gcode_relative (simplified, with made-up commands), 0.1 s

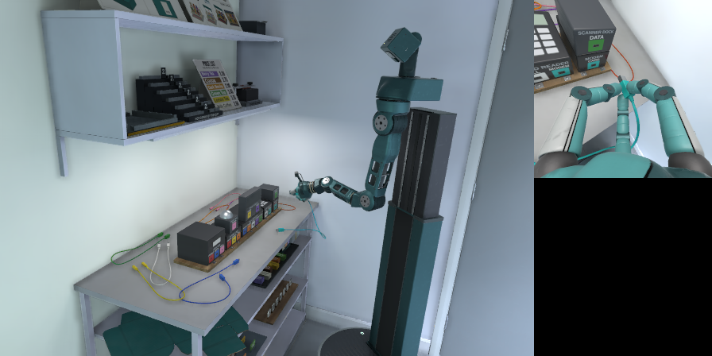R 222 -497 984, -1 -86 -51, -100 6 -8, 10, tips 0 -11 150, 13 8 152, -12 7 152. Base. Camera 1098 1247 1671, -36 -89 -30, -93 36 4

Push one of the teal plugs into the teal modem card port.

G91 G1 X10.9 Y-11.1 Z11.2 A-3.3 B3.0 C0.3 S0.0
